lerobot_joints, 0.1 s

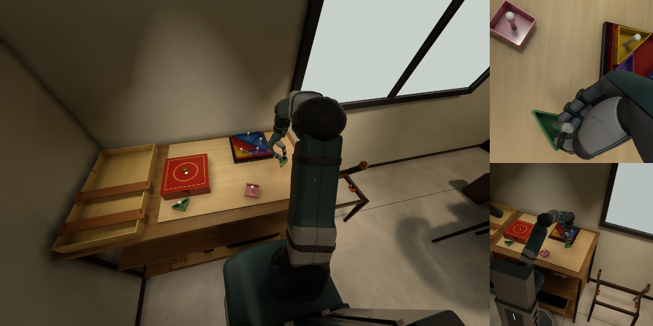R joints 15 31 91 60 -67, 529 -148 141, -39 -47 -79, 46 64 -61, 12, tips 15 33 124, 23 60 126, 7 59 126. Torso joints 581. Base. Camera 17 156 731, 64 -14 -75, -22 -98 0
{"j1.pos": 14.6, "j2.pos": 31.4, "j3.pos": 91.4, "j4.pos": 59.5, "j5.pos": -67.5, "grip.pos": 12, "thumb_x.pos": 14.8, "thumb_y.pos": 32.8, "thumb_z.pos": 124.3, "index_x.pos": 23.5, "index_y.pos": 59.8, "index_z.pos": 125.8, "middle_x.pos": 6.7, "middle_y.pos": 59.2, "middle_z.pos": 125.6, "t1.pos": 581.4, "forward.pos": 0.0, "left.pos": 0.0, "turn_left.pos": 0.0}

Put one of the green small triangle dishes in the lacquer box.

{"j1.pos": 12.1, "j2.pos": 33.6, "j3.pos": 87.8, "j4.pos": 61.5, "j5.pos": -77.5, "grip.pos": 10, "thumb_x.pos": 15.2, "thumb_y.pos": 34.0, "thumb_z.pos": 124.1, "index_x.pos": 23.2, "index_y.pos": 58.6, "index_z.pos": 125.4, "middle_x.pos": 6.7, "middle_y.pos": 58.6, "middle_z.pos": 125.4, "t1.pos": 581.4, "forward.pos": 0.0, "left.pos": 0.0, "turn_left.pos": 0.0}
